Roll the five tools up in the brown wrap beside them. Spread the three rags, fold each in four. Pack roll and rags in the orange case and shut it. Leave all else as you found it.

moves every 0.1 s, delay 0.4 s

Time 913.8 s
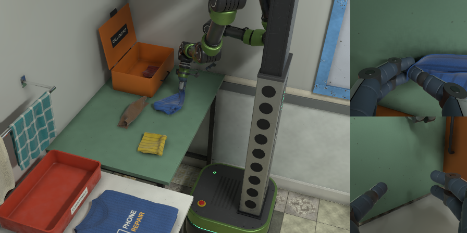C538 R543816786456588516417453530060t500461645i512538647m488538647e627749738 L515843763493599515481514403000t500504642i512498645m488494644e543747697

Lm500494500
hold
L500498499t500504500i500496500m500496500
L500494499
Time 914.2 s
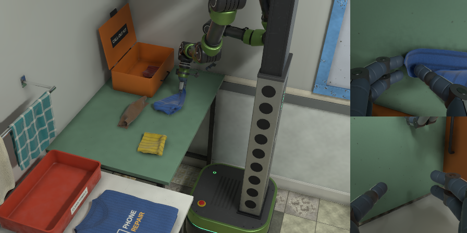C538 R543816786456588516417453530060t500461645i512538647m488538647e626749738 L515843763493599515481514403017t500518646i512484647m488484647e543747697

L500488499t500504500i500496500m500496500
L501481499t500503500m500496500
L501477498t500504500i500496500m500496500
L500479494501497500500
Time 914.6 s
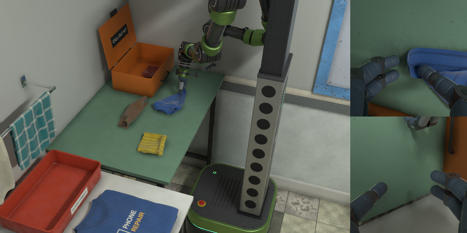C538 R543816786456588516417453530060t500461645i512538647m488538647e626749738 L515842763493599515481514403027t500523645i512478646m488479647e543747696

L498483489503494500500t500504500i500496500m500496500
L495483482504489499500
L494482475505486499500t500503500i500497500m500497500
L492483470505483498500m500498500
